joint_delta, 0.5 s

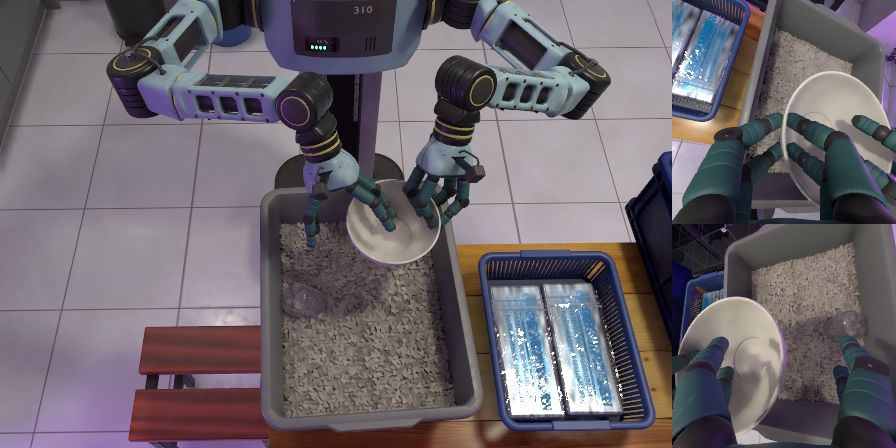R joints 99 27 -78 97 -101 78 -15, 545 4 1074, 47 30 -83, 3 -94 -33, 112, tips 19 -66 131, 19 65 131, -19 65 131, -19 -66 131. L joints 82 43 -56 112 -109 96 -12, 527 137 1074, 50 -16 -85, 22 -93 30, 0, tips 18 8 131, 19 -7 130, -19 -4 130, -19 9 129. Torso joints 643. Camera 1027 -25 1921, -50 1 -87, 1 100 0

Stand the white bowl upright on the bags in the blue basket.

R519515517517521524505499t500500500i500501500m500500500r500501500 L499502502502502498501500t500472482i500535474m500534472r500467476
